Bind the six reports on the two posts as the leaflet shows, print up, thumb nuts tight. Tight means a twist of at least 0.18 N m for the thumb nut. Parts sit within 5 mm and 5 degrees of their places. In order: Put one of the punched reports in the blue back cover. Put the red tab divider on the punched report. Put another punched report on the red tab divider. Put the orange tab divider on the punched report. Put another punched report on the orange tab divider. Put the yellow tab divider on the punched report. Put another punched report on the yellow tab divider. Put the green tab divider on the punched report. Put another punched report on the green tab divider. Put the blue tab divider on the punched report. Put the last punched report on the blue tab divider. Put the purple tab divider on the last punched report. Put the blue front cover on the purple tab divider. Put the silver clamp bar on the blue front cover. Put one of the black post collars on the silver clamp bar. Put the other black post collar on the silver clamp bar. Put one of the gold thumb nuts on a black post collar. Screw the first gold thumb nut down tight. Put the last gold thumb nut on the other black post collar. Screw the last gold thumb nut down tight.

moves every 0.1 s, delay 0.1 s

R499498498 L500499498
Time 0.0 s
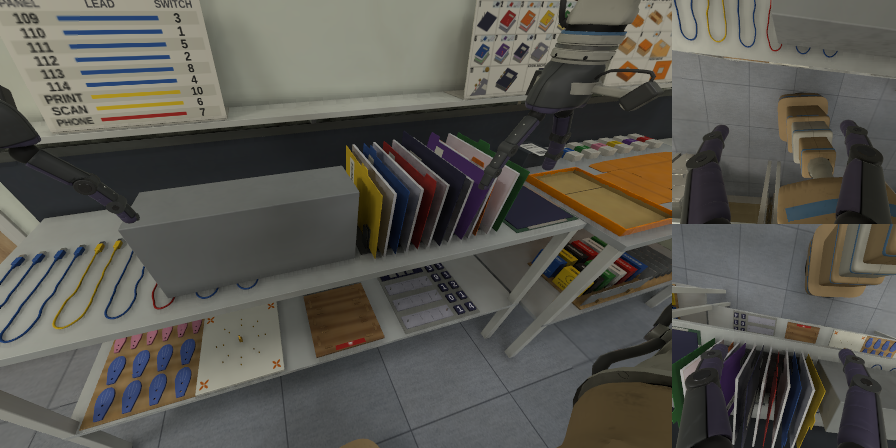C540 R572549341500600500409500458126t500426646i500574647e591482289 L416549304500600500591500542126t500575646i500426647e425487246 E476540

R499496498 L499497498e501497499
R500489498e498491502 L499490498e500488495
R500481498e499484502 L500482497e500481497
R500475498e497478502 L500475497e503480501
R499472498e494477501 L500472498e505483505
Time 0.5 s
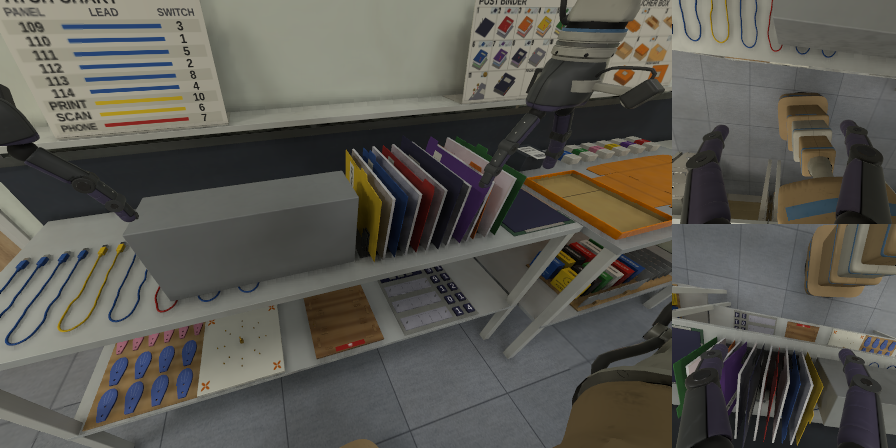C540 R572548341500600500409500458126t500426646i500574647e590482289 L416548305500600500591500542126t500575646i500426647e426486245 E476540

R499472499e495477502 L500472499e505483506
R499476499e498479503 L499477499e502482504
R499477499e498478502 L499478498e502481503
R500479498e500479502 L499480498e501482504
R500485498e503483503 L500486498e499485504
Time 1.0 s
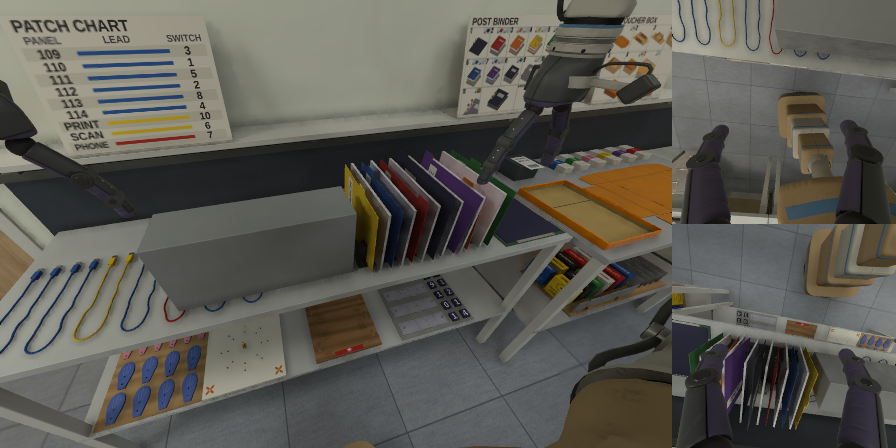C540 R572548342500600500409500458126t500426646i500574647e589482290 L416548306500600500591500542126t500575646i500426647e427487247 E476540

L500493498e499494504
hold
L499500498
hold
hold
Rt500505500i500494500 L483506477t500495500i500506500e472490480
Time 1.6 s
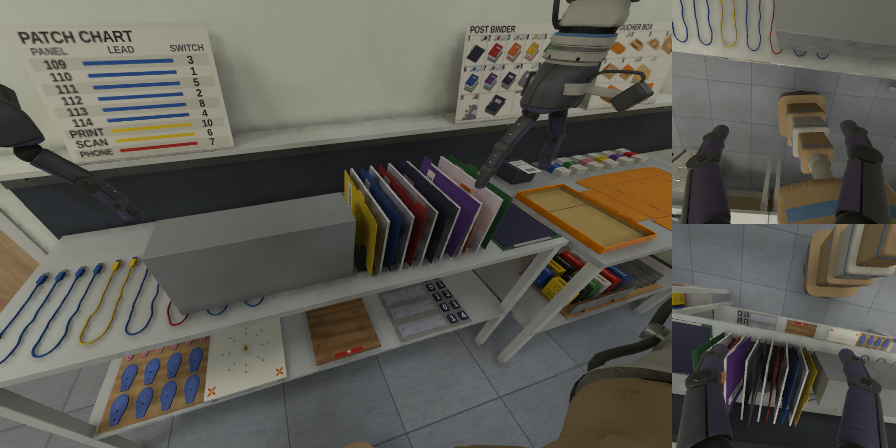C540 R571549342500600500409500458126t500426646i500574647e590482290 L415549306500600500591500542126t500575646i500426647e426488248 E476540

Rt500512500i500488500 L467513458t500493501i500504501
Rt500511500i500489500 L461516449t500489503i500516504
Rt500509499i500490499 L461516448t500492500i500508500
Rt500507500i500489500 L463516450t500492499i500508499
Rt500506500i500489500 L463516451t500495498i500505497
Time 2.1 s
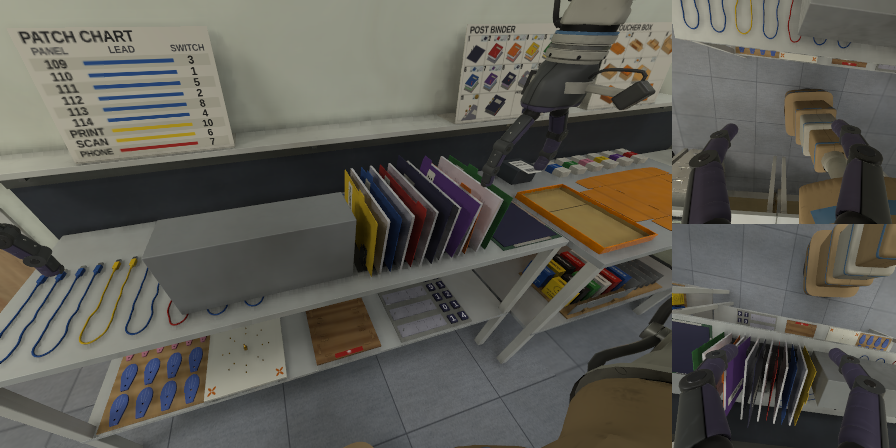C540 R571549342500600500409500458105t500439646i500560647e590482290 L401556287500600501591500542108t500563648i500439649e402484229 E476540

Rt500506500i500488500 L463516451t500495499i500507499
Rt500507500i500489500 L462516451t500494499i500510499
Rt500507500i500489500 L462515451t500492500i500511500
Rt500508500i500488500 L464514454t500492500i500512500
Rt500508500i500488500 L479508472t500493500i500512500
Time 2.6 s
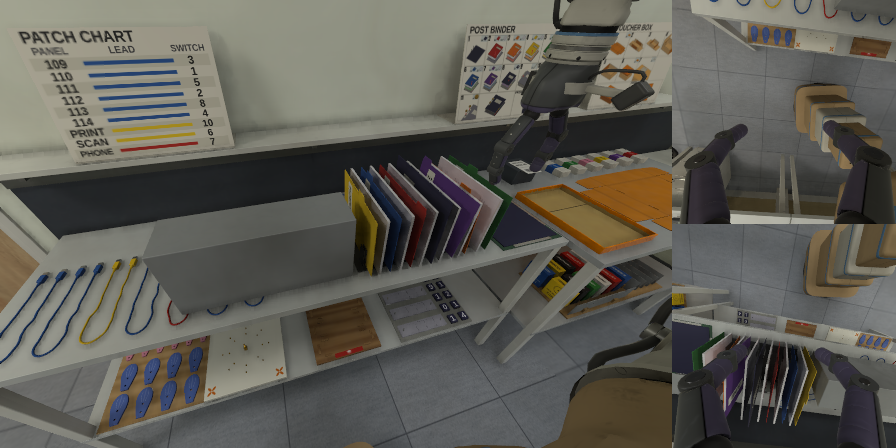C540 R572549342500600500409500458074t500450646i500541647e590482291 L378566259501600501591499542083t500552646i500452647e382492201 E476540

Rt500508500i500488500 L493502489t500494500i500512500
Rt500508500i500488500 Lt500493500i500512500
Rt500511500i500487500 Lt500493500i500512500
Rt500512500i500487500 Lt500492500i500512500
Rt500512500i500494500 Lt500488500i500505500
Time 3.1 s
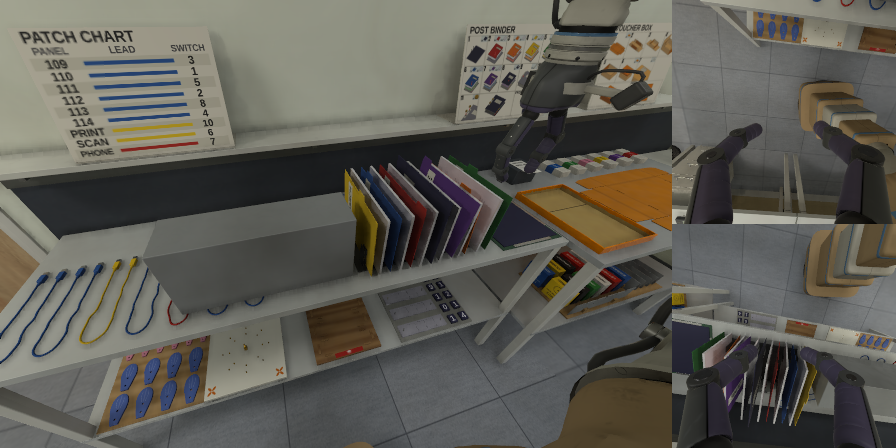C540 R571549342500600500409500458046t500463646i500525647e590482290 L375568254500600500591500542057t500542646i500468647e381493199 E476540

R500498497t500512500i500495500 L500498498t500488500i500505500
R501497497t500512500 L500497498t500488500
R501498497t500504499i500491498 Lt500495499i500511498
Rt500500499i500499500 L501498498t500499500i500501500
Rt500503500i500501500 Lt500498500
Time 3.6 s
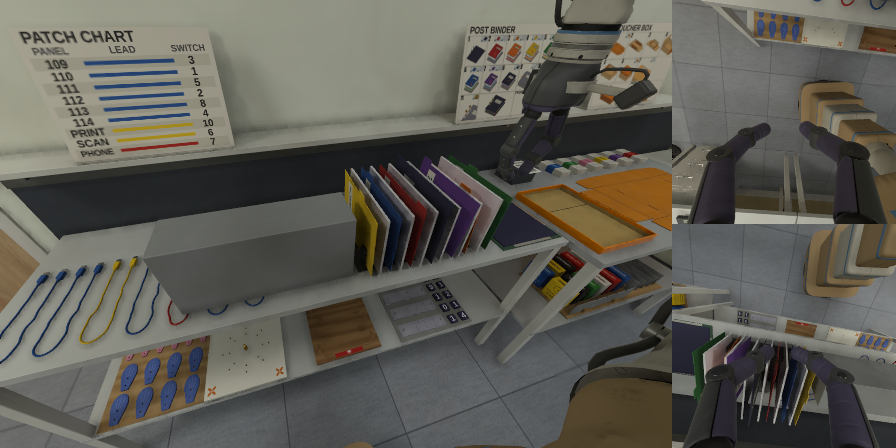C540 R572549342500600500409500458017t500480646i500513646e591482290 L375567254500600500591500542029t500526646i500480646e381493200 E476540

hold
hold
R501498499501500501500
R503497498501499502500
R505496497502497503500 L501499499
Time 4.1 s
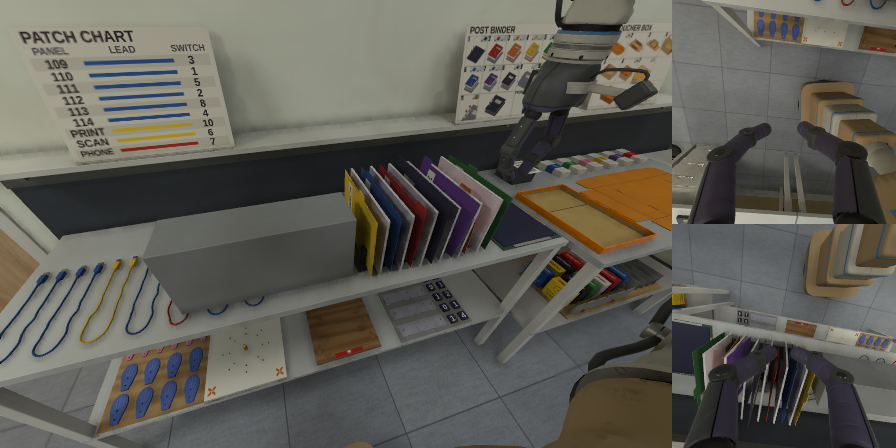C540 R572548342499600500409499458016t500484646i500516647e592482289 L375567253500600500591500542030t500524646i500477647e381493199 E476540

R506495497503496505500
R507493497503495507500
R508493496504494509500
R508493496506493510500
R508493495507491512500
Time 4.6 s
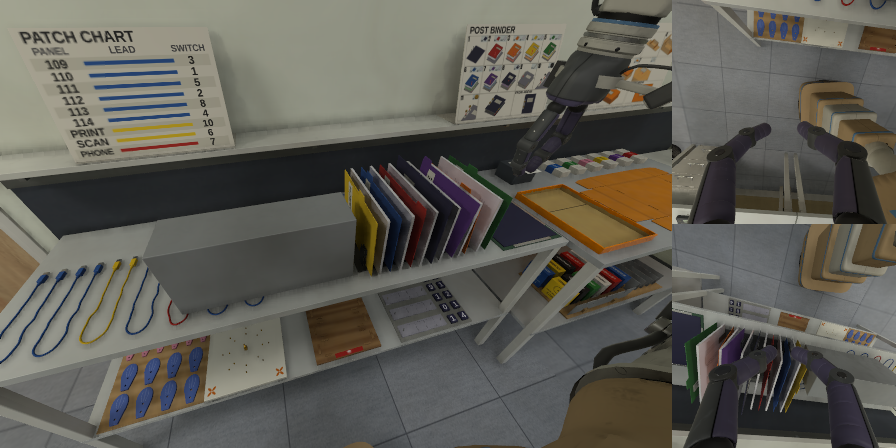C540 R575546341486599506414491449016t500484646i500516647e603486283 L375567254500600500591500542030t500524646i500477647e381493199 E476540

R506494494508488513500
R504494495509486514500
R502494495511485515500e528523485
R498494495513483515500
R493493494515480516500
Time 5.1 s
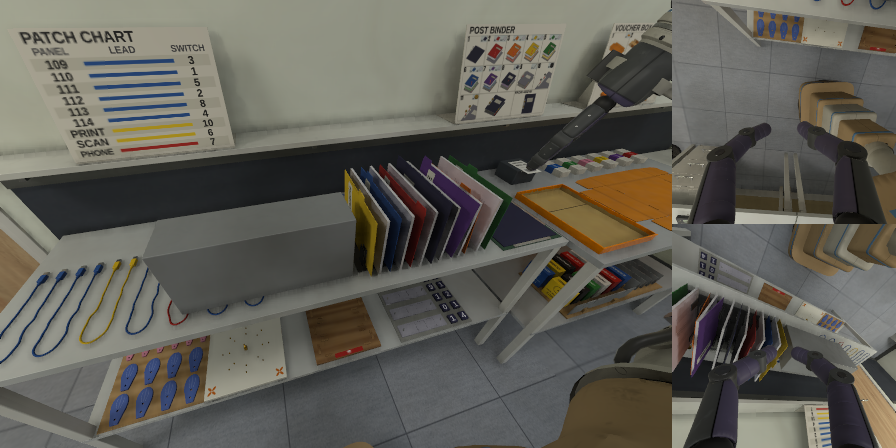C540 R576543339458589516434482428016t500484646i500516647e619499275 L375567254500600500591500542030t500524646i500477647e381493200 E476540

R488492495518478517500
R484490496520476516500
R478488496522475516500
R473486495524474516500
R468484494525473515500
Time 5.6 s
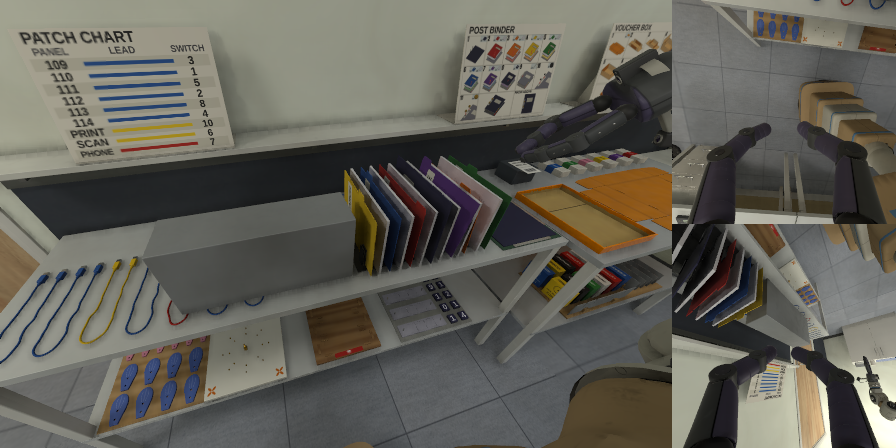C540 R566537337426564518476499403016t500484646i500516647e630522278 L375567254500600500591500542030t500524646i500477647e381493200 E476540

R463482493527472514500
R458482492528472512500e493533536
R453488494525474510500
R444500498520475506500e476520551 Le500500500
R437511500516477501500e465512556
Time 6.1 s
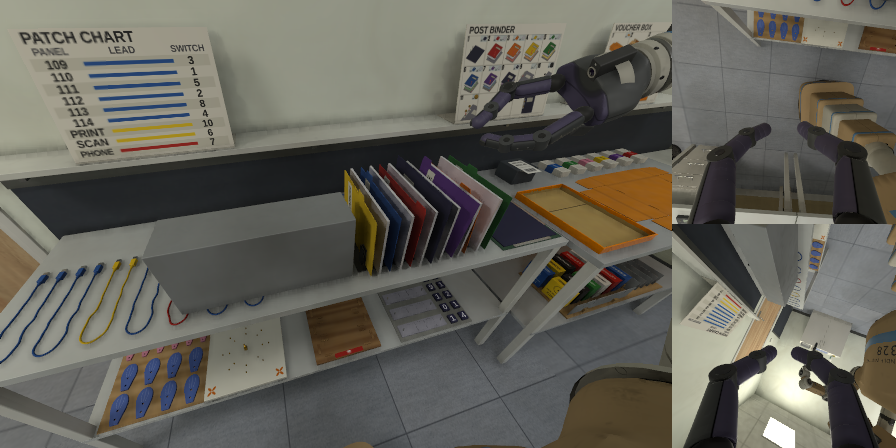C540 R543530334409541499521545413016t500484646i500516647e624538298 L375567254500600500591500542030t500524646i500477647e381493200 E476540

R433515497515478496500e460496551 Le498502500
R433518491516479492500e456485543
R437518485519480488500e454476538
R445518482522482486500e455468528
R454521483524483485500e453463520
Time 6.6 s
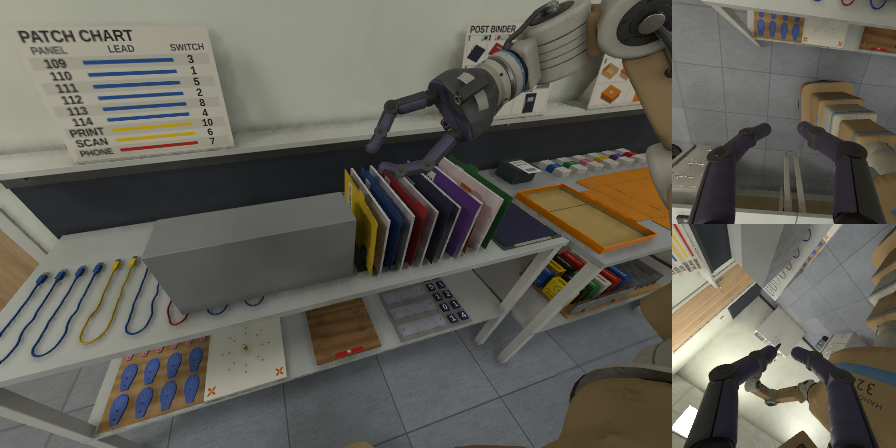C540 R509540329421557478559561447016t500484646i500516647e601529320 L375567253500600500591500542030t500524646i500477647e381494199 E476540

R462522487525484483500e454458512
R472522493526486482500e456455503
R482520499526489482500e461456495
R491516505526491482500e464458489
R498512510526492482500e467460484
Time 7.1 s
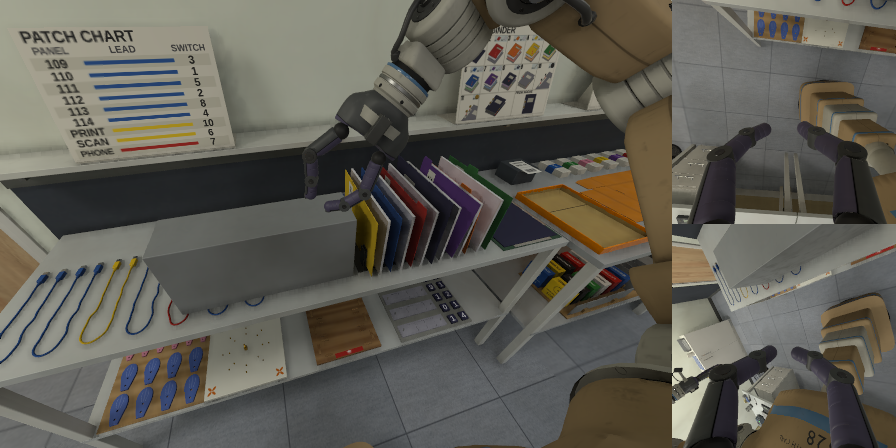C540 R493553326450586494586550496016t500484646i500516647e579506320 L375568253500600500591500542030t500524646i500477647e381494199 E476540

R503508515525494483500e469464481
R507502518522496484500e474469479
R510498518520497486500e477473479
R511495518518498487500e481477479
R511493516516498489500e483482482
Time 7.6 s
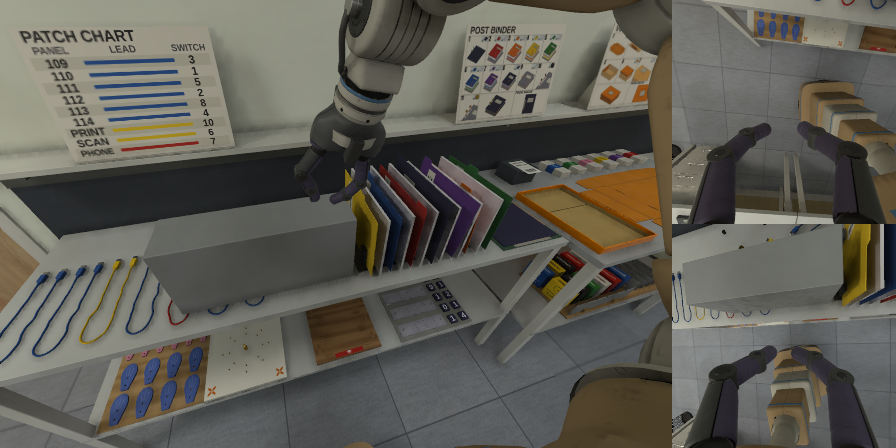C540 R496556336476593529596518521016t500484646i500516647e566489309 L375567253500600500591500542030t500524646i500477647e381494199 E476540

R511492514513499491500e486486484
R509492511510500493500e489489487
R507494507507500495500e492493491
R505496504504500497500
hold
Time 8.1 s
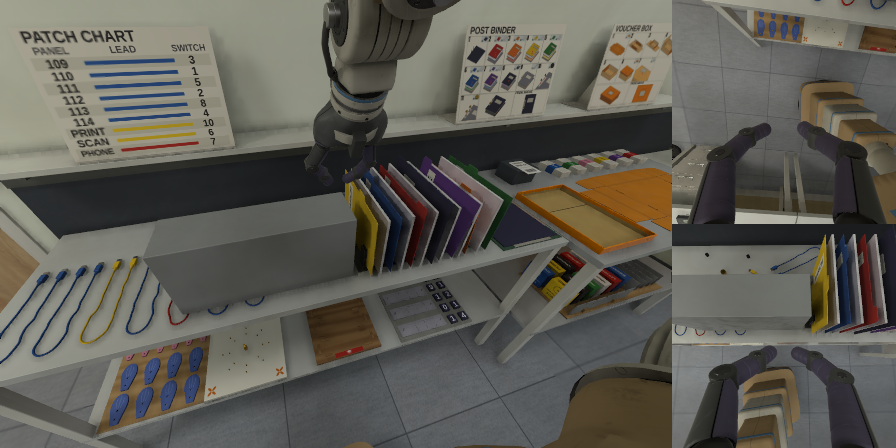C540 R500553343489588546597500524016t500484646i500516647e561484303 L375567253500600500591500542030t500524646i500477647e381494200 E476540

hold
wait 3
R502499500
hold
hold
hold
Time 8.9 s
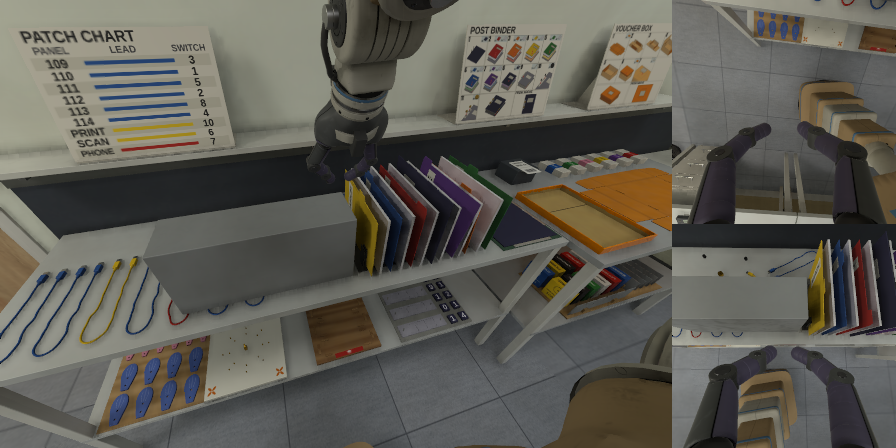C540 R501553344489588547597500524016t500484646i500516647e561484303 L375567253500600500591500542030t500524646i500477647e381494199 E476540

B500498500
B501492500
B503485501
B505477501
R504500501 B506470501
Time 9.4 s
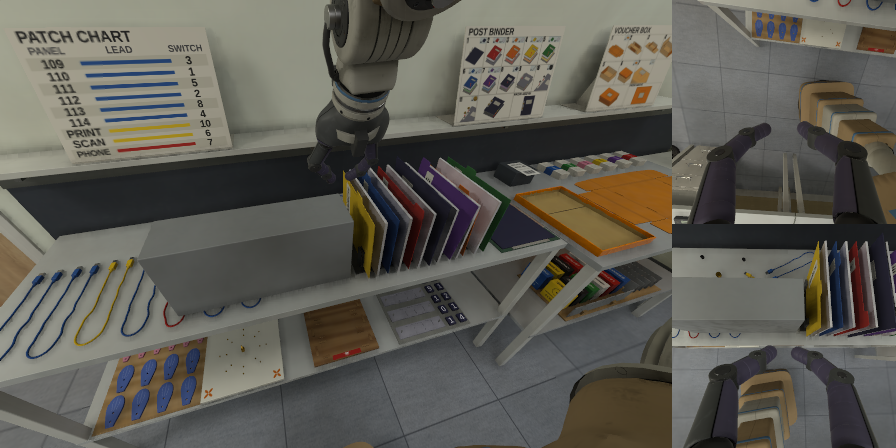C540 R501552344489588547597499524016t500484646i500516647e562484303 L375567254500600500591500542030t500524646i500477647e381494200 E476540

B507463502
B509456502
B510450502
B511445502
B512440503
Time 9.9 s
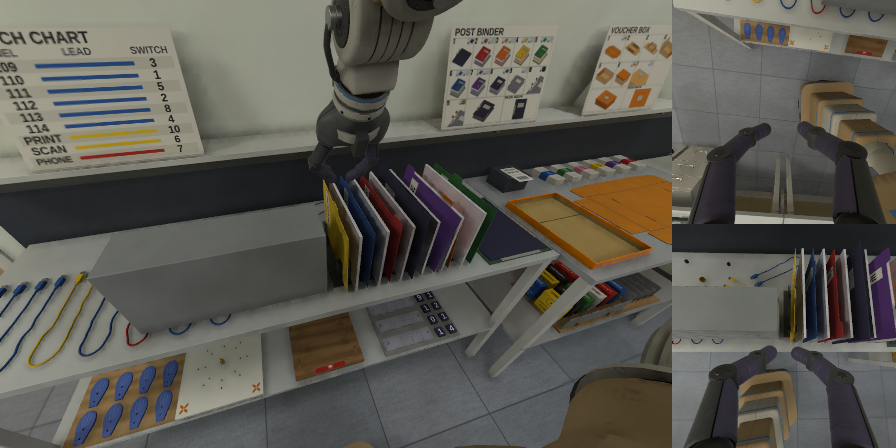C540 R501553344489588547597500524016t500484646i500516647e562484303 L375567254500600500591500542030t500524646i500477647e382493200 E476540

B513436503
B513435503
B513433503
B514429503
B514428503
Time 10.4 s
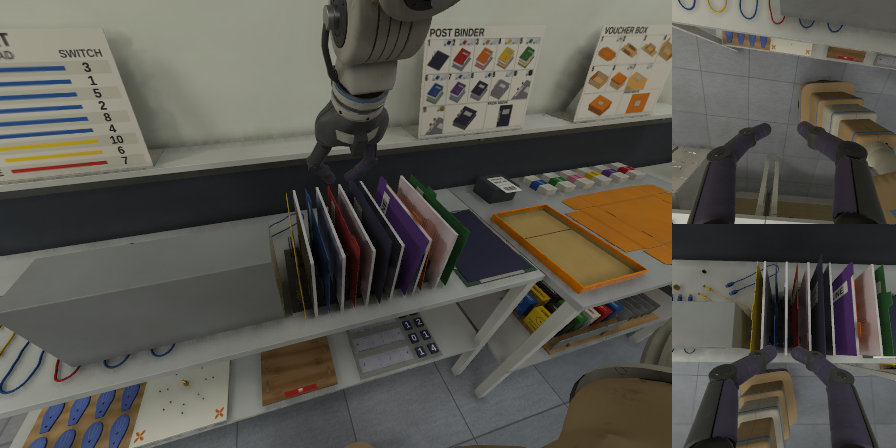C540 R501552344489588547597499524016t500484646i500516647e562484303 L375568254500600500591500542030t500524646i500477647e382494200 E476540

B514430503
B514431503
B513435503
B512438503
B512440502
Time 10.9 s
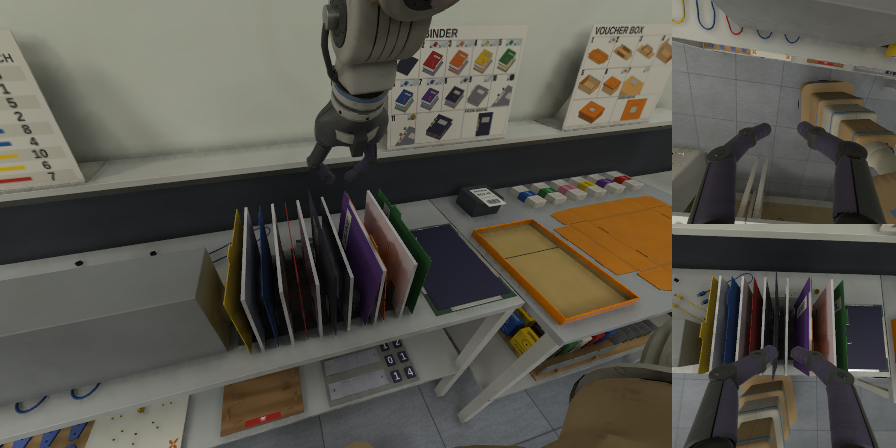C540 R501553344489588546597500524016t500484646i500516647e561484303 L375567253500600500591500542030t500524646i500477647e381494199 E476540

B511446502
B510452502
B508458502
B507464502
B505472501
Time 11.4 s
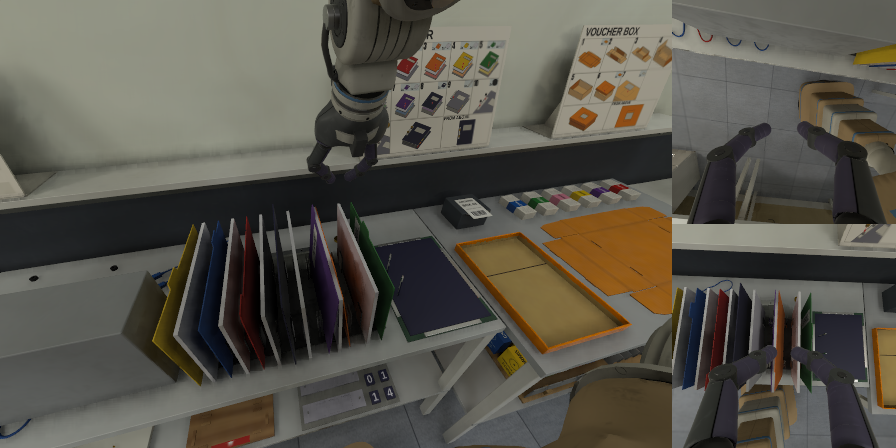C540 R501553343489588546597500524016t500484646i500516647e561484302 L375567253500600500591500542030t500524646i500477647e380494199 E476540

B504479501
B503486501
hold
hold
hold
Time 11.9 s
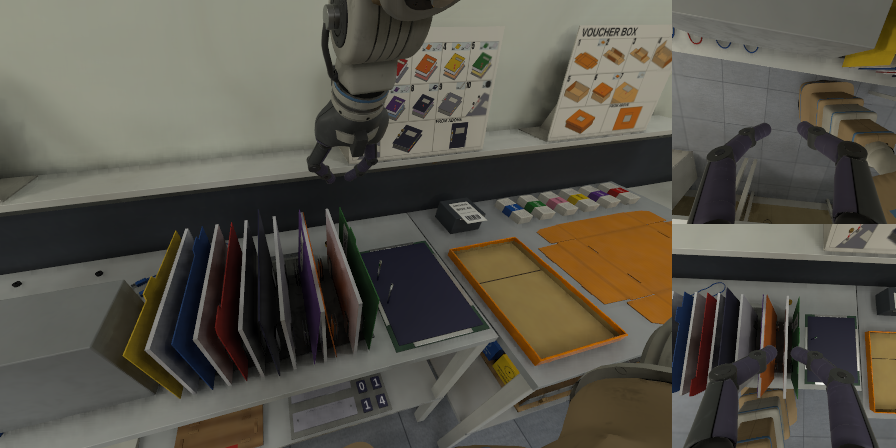C540 R501553343489588546597500524016t500484646i500516647e561484303 L375567253500600500591500542030t500524646i500477647e381494199 E476540

hold
hold
hold
E494503
E476512
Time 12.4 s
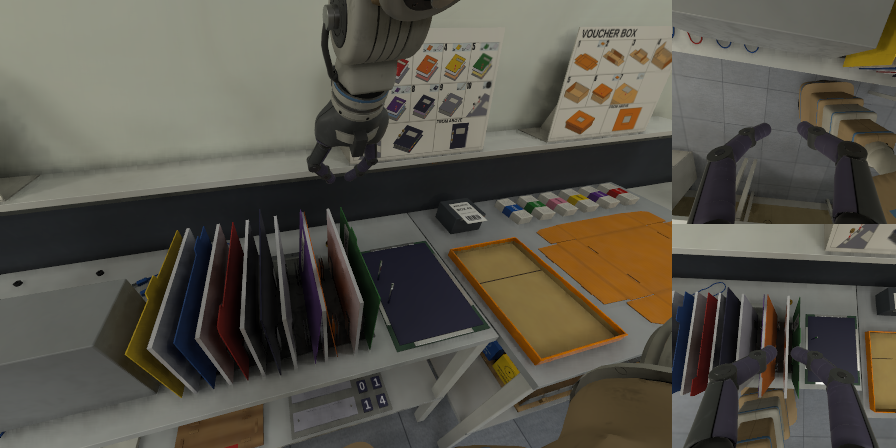C540 R500553344489588546597500524016t500484646i500516647e561484303 L375567253500600500590500543030t500524646i500477647e381494199 E475540

E457523
E450526
E463519
hold
hold
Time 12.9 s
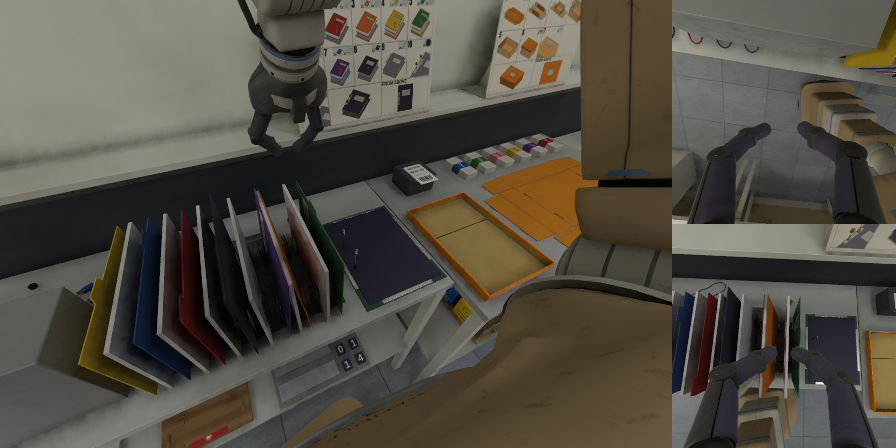C546 R477550343480588543590500543016t500484646i500516647e545481315 L372565229500600500580500560030t500524646i500477647e389491177 E464546

hold
hold
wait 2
R503521503501500499500i500499500
R503543506502500498500t500501500i500498500
R503551508503500498500i500499500
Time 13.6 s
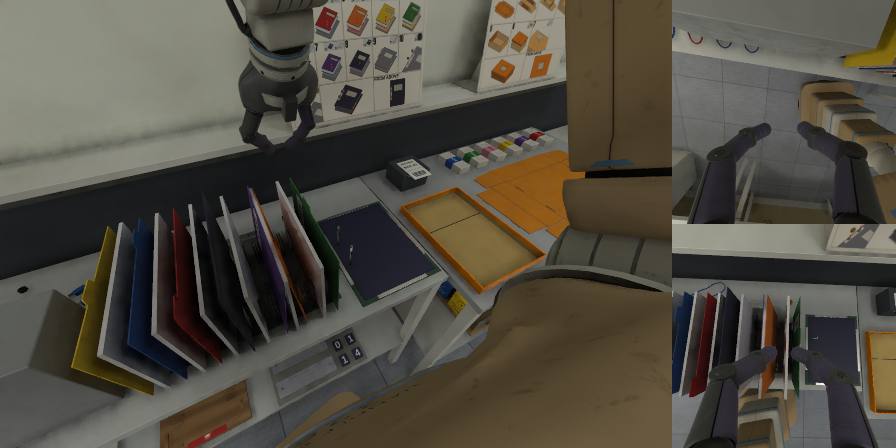C546 R477557344481588544590498544016t500484646i500516647e542485319 L372565228500600500580500560030t500524646i500477647e390491177 E463546

R504551508503500498500i500498500
R504549507503500497500t500501500i500499500
R504547506502500497500e478521512
R503536503501499499500
R502527501501499500500
